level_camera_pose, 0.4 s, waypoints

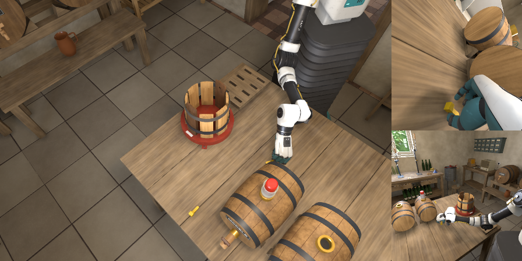R 300 1120 526, -31 95 -7, 21 -1 -98, 17, tips 15 24 124, 15 70 126, 7 43 74, -10 40 66, -21 39 59. Base. Camera 1909, -4 85 52, 100 5 0
R575780381469595493521499402017t500500500i500500500m500500500r500500500l500500500 B500500500

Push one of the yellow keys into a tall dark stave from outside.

R576779382427567484521499402017i500500499l500500499
